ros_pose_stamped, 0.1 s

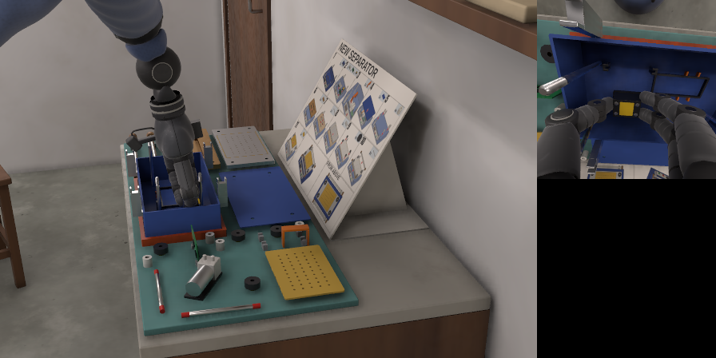R 642 -25 50, 14 1 -99, -6 100 1, 39, tips 0 -31 176, 15 30 177, -15 30 177. Base. Camera 580 -1284 650, 15 90 -41, 98 -18 -2
pose: {position: {x: 0.6416, y: -0.0255, z: 0.0504}, orientation: {x: -0.029, y: 0.997, z: 0.005, w: 0.072}}
gripper: {position: 0.0385}
thumb: {thumb_x: 0.0000, thumb_y: -0.0308, thumb_z: 0.1759}
index: {index_x: 0.0152, index_y: 0.0303, index_z: 0.1773}
middle: {middle_x: -0.0152, middle_y: 0.0302, middle_z: 0.1775}
base: {forward: 0.0000, left: 0.0000, turn_left: 0.000}

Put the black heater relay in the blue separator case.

pose: {position: {x: 0.6416, y: -0.0254, z: 0.0497}, orientation: {x: -0.029, y: 0.997, z: 0.005, w: 0.073}}
gripper: {position: 0.0253}
thumb: {thumb_x: 0.0000, thumb_y: -0.0309, thumb_z: 0.1759}
base: {forward: 0.0000, left: -0.0001, turn_left: 0.000}
